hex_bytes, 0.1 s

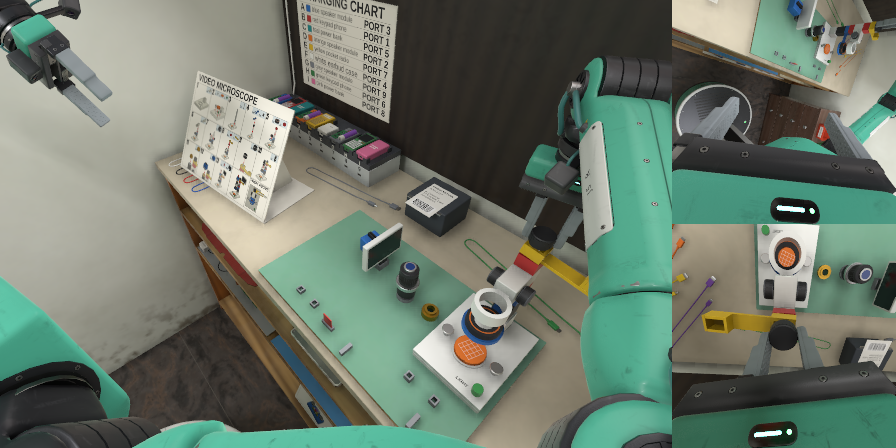R 296 378 378, -2 100 -1, -81 -2 58, 33. L -384 245 552, 62 76 -22, 57 -62 -54, 110. Camera 651, -2 68 73, 100 3 0

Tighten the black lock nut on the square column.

8007FE8007E1806A83BE9800800800800800800000
